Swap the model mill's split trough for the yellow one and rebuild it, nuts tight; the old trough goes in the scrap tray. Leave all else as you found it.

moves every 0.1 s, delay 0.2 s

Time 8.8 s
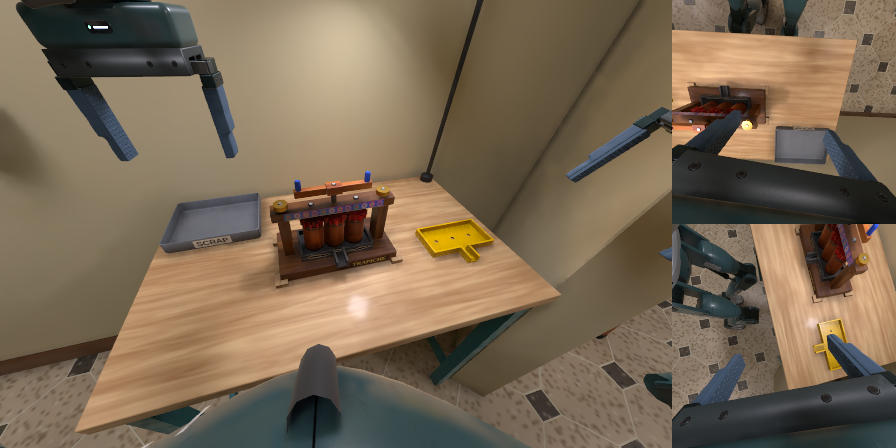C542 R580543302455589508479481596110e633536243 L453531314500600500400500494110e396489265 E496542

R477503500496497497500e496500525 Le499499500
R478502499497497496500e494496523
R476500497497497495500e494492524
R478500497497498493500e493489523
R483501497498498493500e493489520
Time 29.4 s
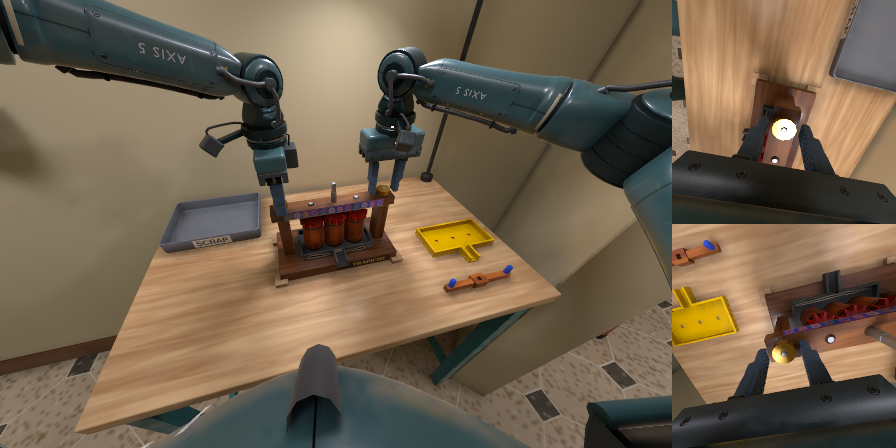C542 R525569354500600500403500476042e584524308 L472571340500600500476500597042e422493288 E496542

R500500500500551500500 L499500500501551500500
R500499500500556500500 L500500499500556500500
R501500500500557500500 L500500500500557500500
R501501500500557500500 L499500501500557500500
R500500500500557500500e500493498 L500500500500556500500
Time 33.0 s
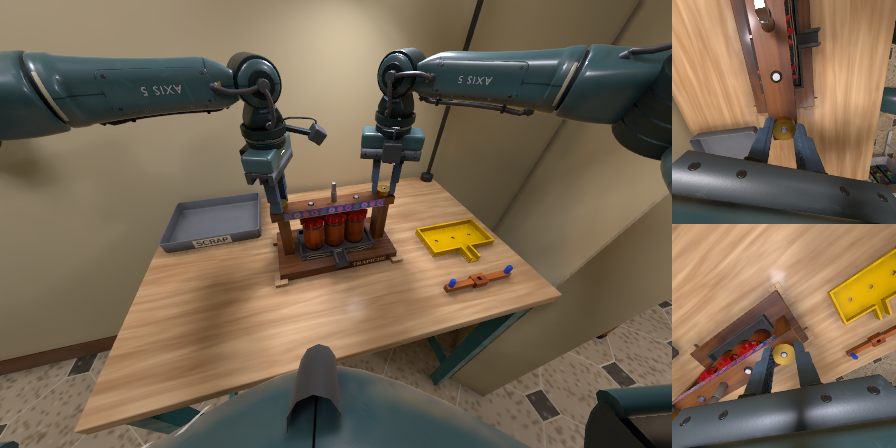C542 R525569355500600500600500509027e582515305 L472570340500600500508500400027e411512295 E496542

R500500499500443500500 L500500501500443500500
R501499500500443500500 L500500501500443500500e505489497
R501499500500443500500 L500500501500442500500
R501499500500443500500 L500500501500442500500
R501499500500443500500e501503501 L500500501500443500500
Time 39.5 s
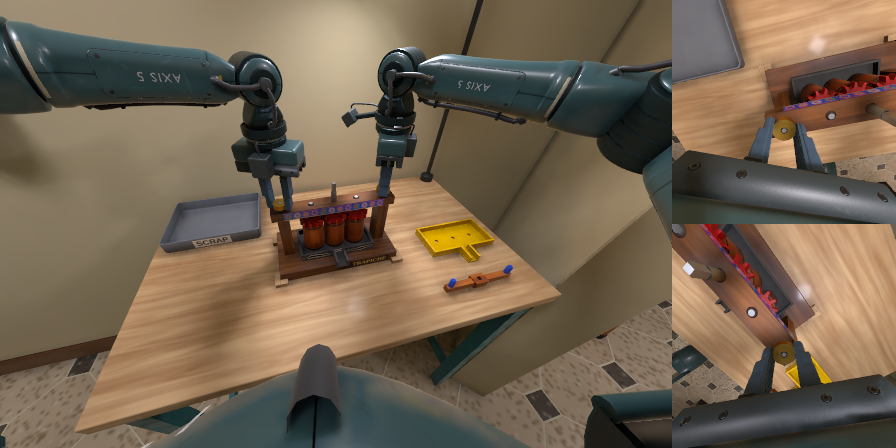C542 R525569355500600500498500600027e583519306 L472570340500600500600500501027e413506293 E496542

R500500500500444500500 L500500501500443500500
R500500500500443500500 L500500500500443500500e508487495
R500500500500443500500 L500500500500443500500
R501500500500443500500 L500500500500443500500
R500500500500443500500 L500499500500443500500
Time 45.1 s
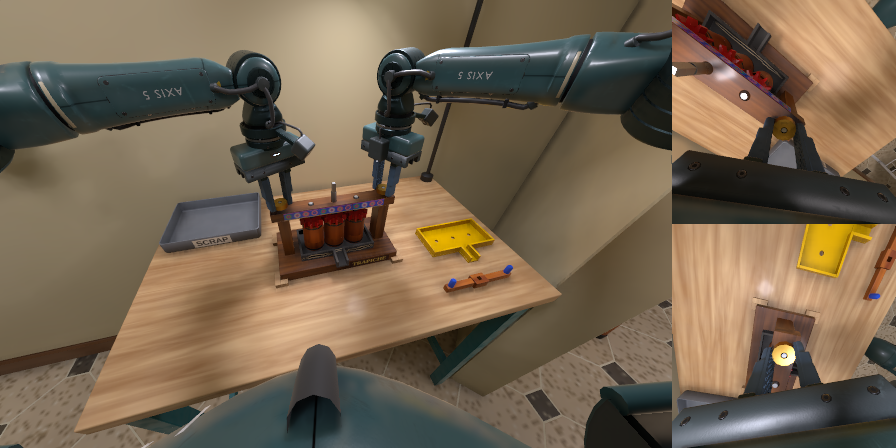C542 R526569355500600500579500439027e582511304 L472570340500600500438500421027e410516296 E496542

R500499499500443500500 L500500500500444500500
R500499499499443500500 L500500500500444500500
R500499499500443500500e502504501 L500500500500443500500
R500499499500443501500 L500500500500443500500
R501499499499443500500 L500500500500442500500e504489497
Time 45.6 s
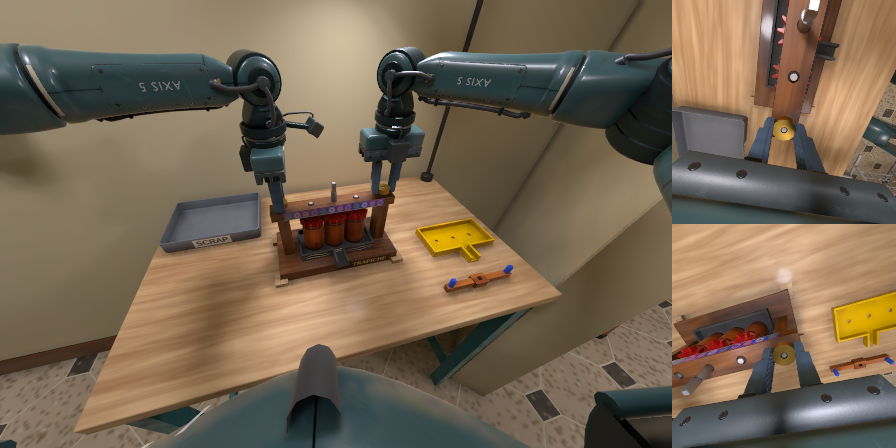C542 R525569355500600501592499539027e583516305 L472570340500600500539500408027e411512295 E496542

R501499499500443500500 L500500501500442500500
R501499499500443500500 L500500501500443500500
R501499500499443500500 L500500501500443500500
R501499500499443500500e501504501 L500500501500443500500e506488496
R501499500500443500500 L500500501500443500500
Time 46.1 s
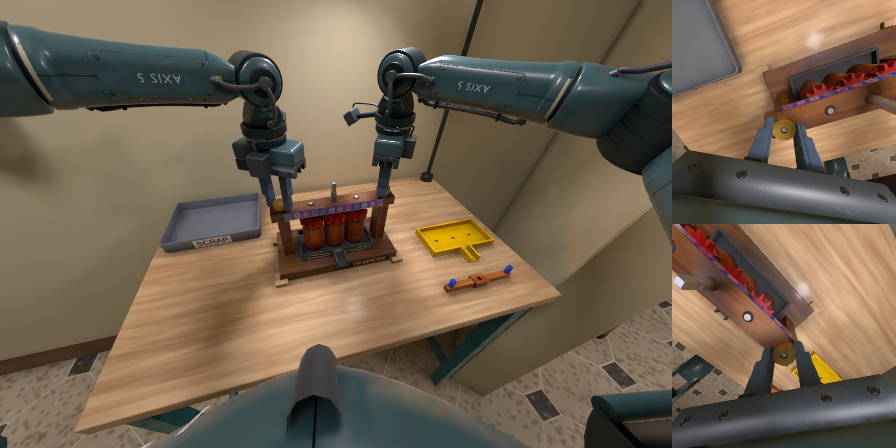C542 R525570355500600500509500600027e583519307 L472570340500600500599500490027e413507293 E496542

R501499500500443500500 L500500501500443500500
R501499500500442500500 L500500501500442500500
R501499500500442500500 L500500501500442500500e508486494
R501499500500443500500 L500500500500443500500
R501499501500443500500e500501500 L500500500500443500500
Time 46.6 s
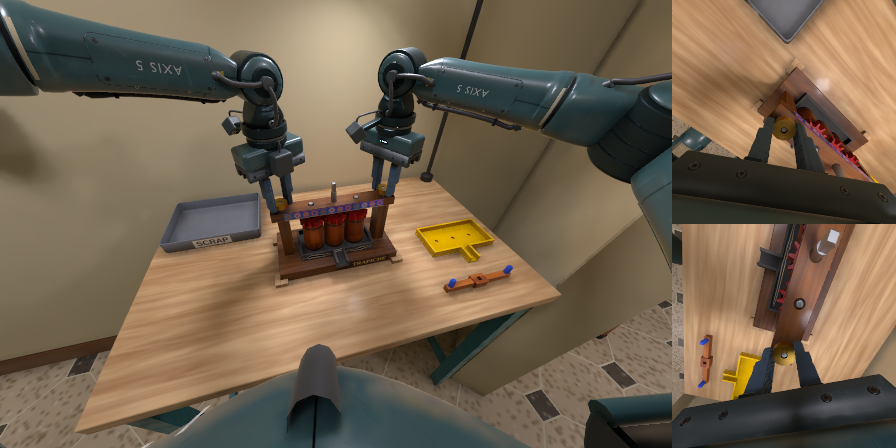C542 R525569354500600500417500555027e584522307 L472570340500600500556500583027e417500291 E496542

R501499501500443500500 L500500500500443500500
R500499501500455500500 L500500500500455500500
R500499501500478500500 L500500500500478500500
hold
hold
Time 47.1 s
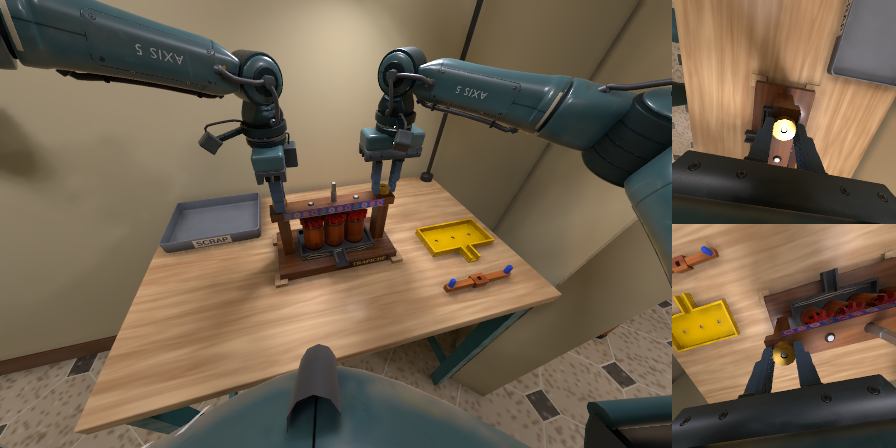C542 R525569354500600500403500476027e584524308 L472570340500600500477500597027e420494288 E496542

R500499501500501500515 L500500500500500500515
hold
hold
hold
R500500500500504500500 L500500500500504500500
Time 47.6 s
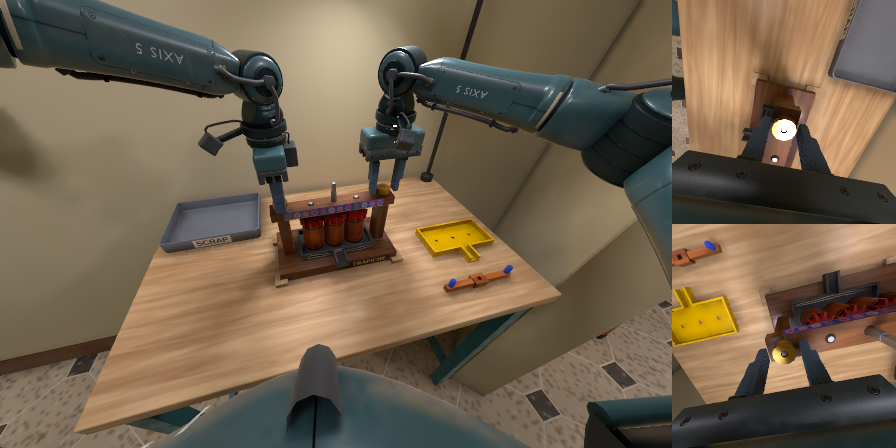C542 R525569354500600500403500476042e583523308 L472570340500600500476500597042e421494288 E496542

R500500500500524500500 L500500500500524500500
R500500500500545500500 L500500500500546500500
R500500500500555500500 L499500500500555500500
R500500500500557500500e500493498 L499500500500556500500
R500500499500557500500 L500500500500557500500e494510504
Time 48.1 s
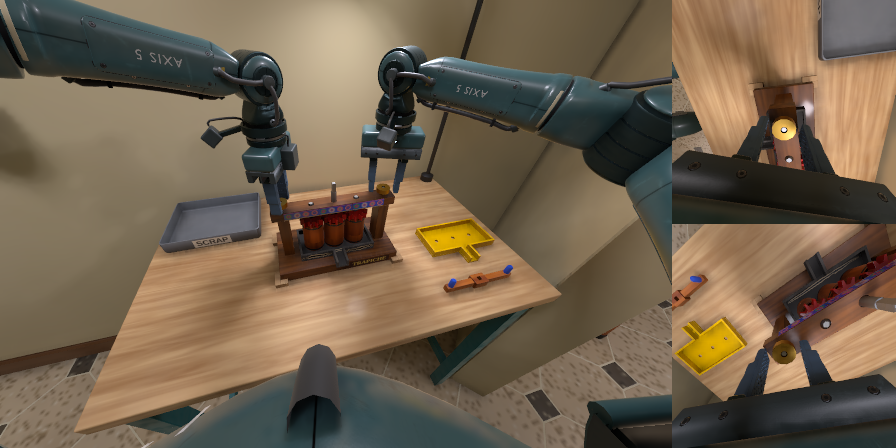C542 R526569355500600500405500531042e584523307 L472570340500600500532500595042e417498290 E496542

R500500499500557500500 L500500500500557500500
R500501500500558500500 L500500500500558500500
R500500500500557500500 L500500500500558500500
R500500500500557500500 L500500500501557500500
R500500500500557500500 L500500500500557500500e495509503
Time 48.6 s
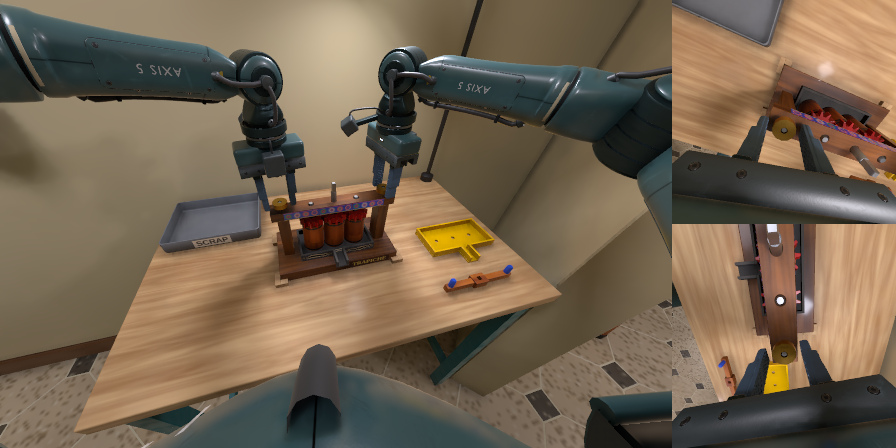C542 R525569354500600500482500598042e583520306 L472570340500600500598501517042e414505293 E496542

R500500500500558500500 L500500500500557500500
R500500500500557500500e498491498 L500500501500557500500
R500500500500557500500 L500501500500557499500
R500500500500557500500 L499500500500557500500
R500500500499557500500 L500500500500557500500e498507502
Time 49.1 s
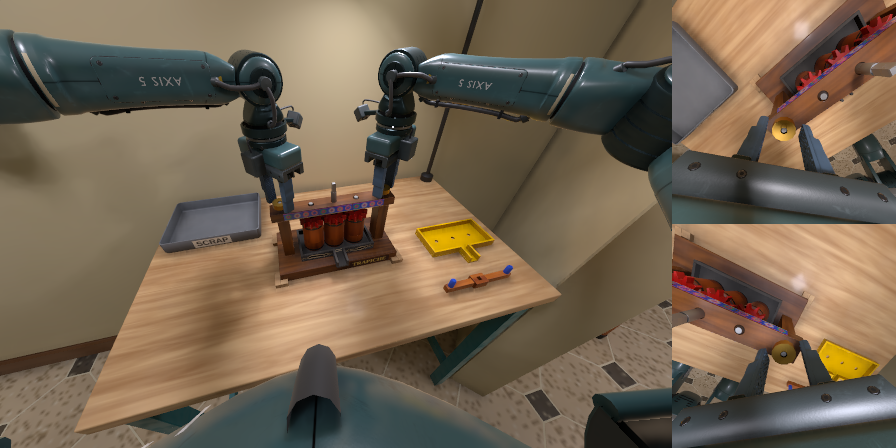C542 R526569354500600500577500563042e583516306 L472570340500600500563500422042e411511295 E496542

R500500500500557500500 L501500500500557500500
R500500500500558499500 L500500500500557500500
R500500500500557499500e496490498 L500500500500558500500
R500500500500557500500 L500500500500557500500
R500500500500557500500 L500500500500557500500
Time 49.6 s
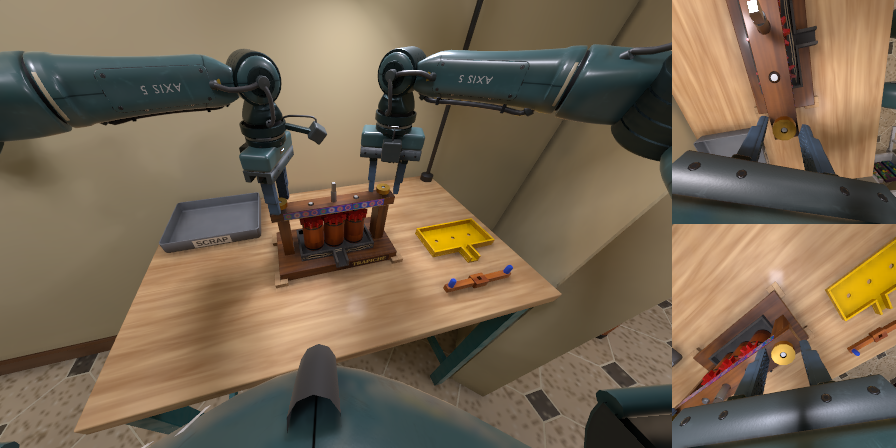C542 R526569354501600500593500462042e582513305 L472570340500600500462500408042e410515296 E496542

R500500500500557500500 L500500500500557500500e499506501
R500500500500553500479 L499500500500553500479
R500500499500534500500 L499500500500533500500
R500500500 L500500500500512500500
R500500500
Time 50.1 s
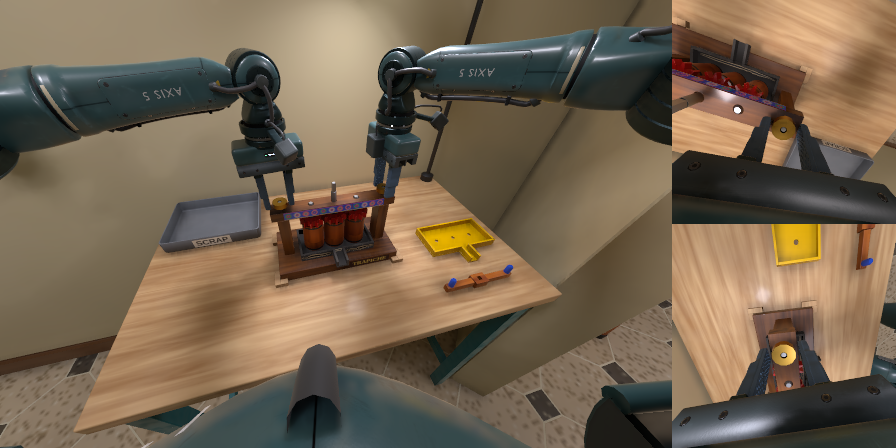C542 R526569354500600500525500403029e581509303 L472570340501600500403501475028e409519297 E496542

hold
L499500500500500501492
R500500500499496500492 L499500500500496501500
R500500500499476500500 L499500500500476500500
R500500500500455500500e501504502 L500500500499455500500
R500500499500446500500 L500500500499445500500
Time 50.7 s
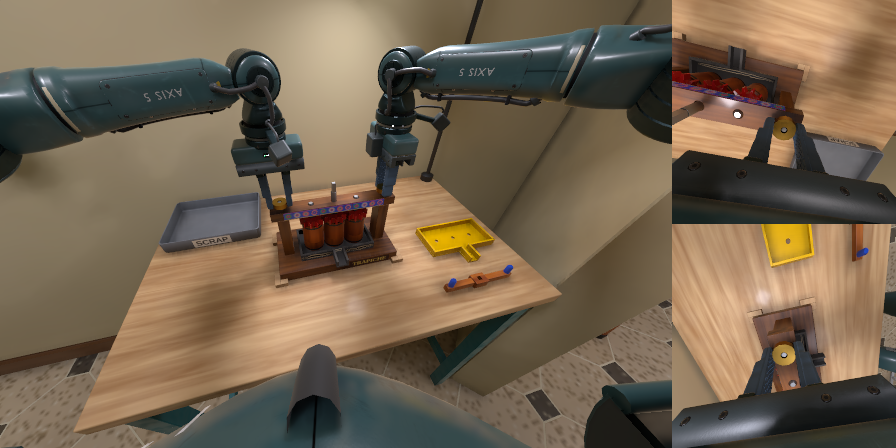C542 R525569355500600500531500405027e581510304 L472570340500600500405501470027e409518297 E496542

R500500499500443500500 L500500500500442500500e502489497
R500500499500443500500 L500500500500443501500
R500500499500443500500 L500500500500443500500
R500500499500443500500 L500500500500443500500
R500500499500443500500 L500500500500443500500
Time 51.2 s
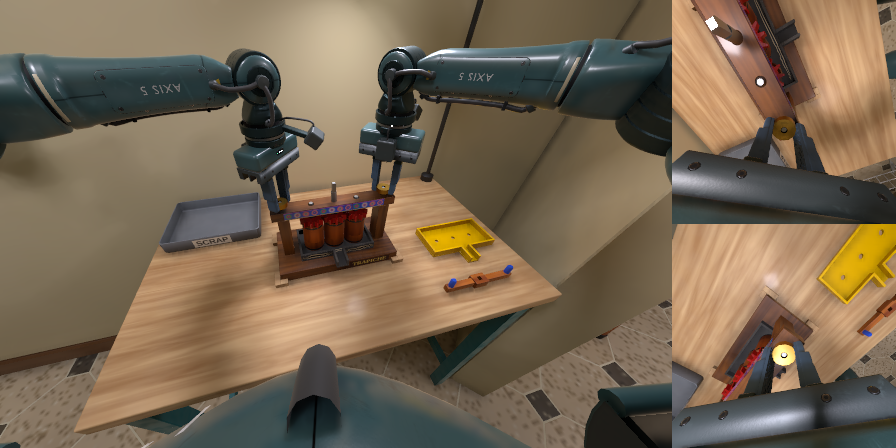C542 R525569355500600500597500476027e582514305 L472570340500600500476500403027e410514295 E496542

R500500499500442500500e502504501 L500500500500443500500e504489497
R500500499500442500500 L500500500500443500500
R501500499500443500500 L500500501500443500500
R501500499500443500500 L500500501500442500500
R501499500500443500500 L500500501500443500500e506488497
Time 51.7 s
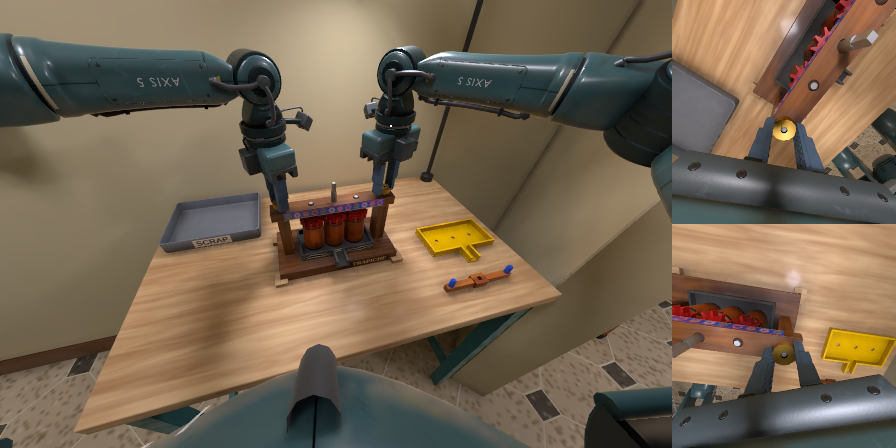C542 R525569355500600501567499574027e583517306 L472570340500600500574500432027e412509294 E496542

R501499500500443500500 L500500501500443500500
R501499500500443500500 L500500501500443500500
R501499500500443500500e502503500 L500500501500443500500
R501499500500443500500 L500500501500442500500
R501499500500443500500 L500500501500443500500
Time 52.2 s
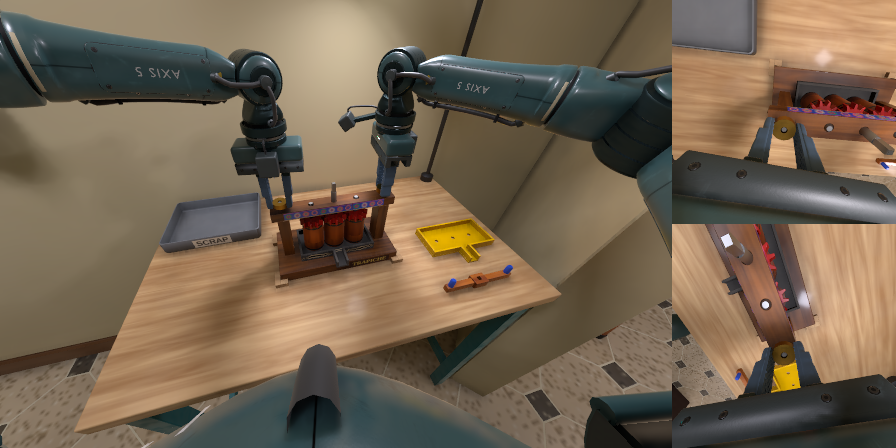C542 R525569354500600501467500594027e583520307 L472570340500600500595500532027e414503292 E496542

R501499500500442500500 L500500500500443500500e508486494
R501499500500443500500 L500500500500443500500
R501499500500443500500 L500500500499443500500
R500499501500447500500 L500500500500447500500
R500499501500467500500 L500500500500467500500
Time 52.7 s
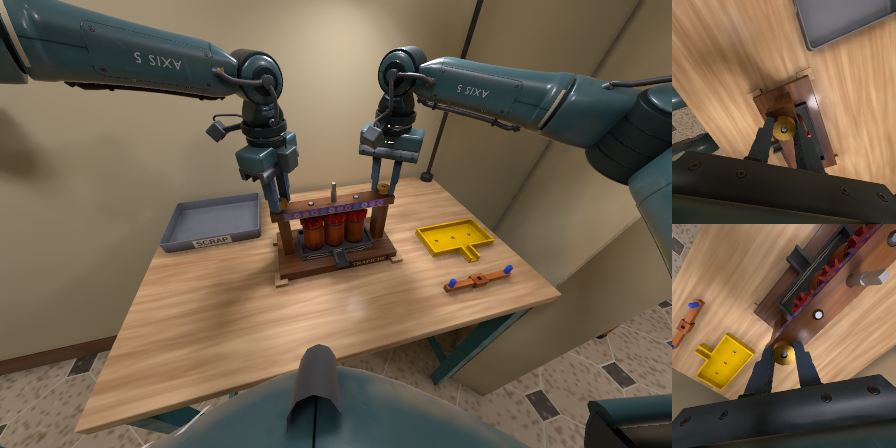C542 R525569354500600500401500516027e584523307 L472570340500600500517500599027e419497289 E496542

R500499501500488500500 L500500500499488500500
L500500500500498500500
hold
hold
R500499500500500500515 L500500500500500500515
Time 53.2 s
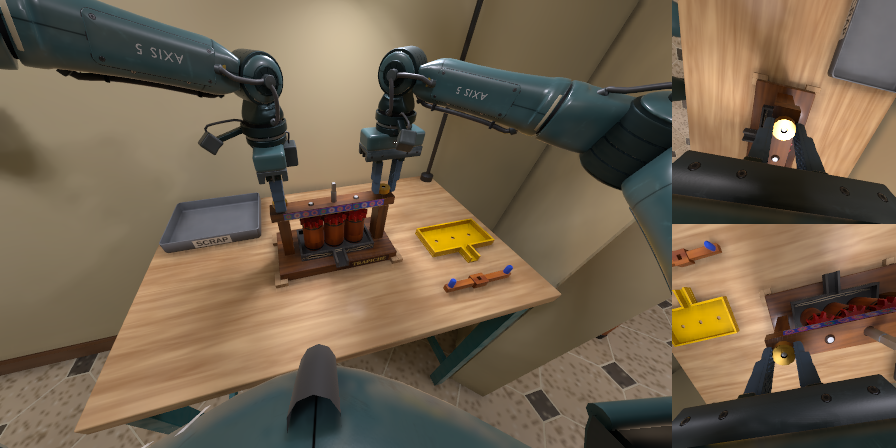C542 R525569354500600500403500476027e584524308 L472570340500600500476500597027e420495289 E496542

Re500496499
R500500500
hold
R500501500500504500500 L500500500500504500500
R500500500500522500500 L500500500500522500500
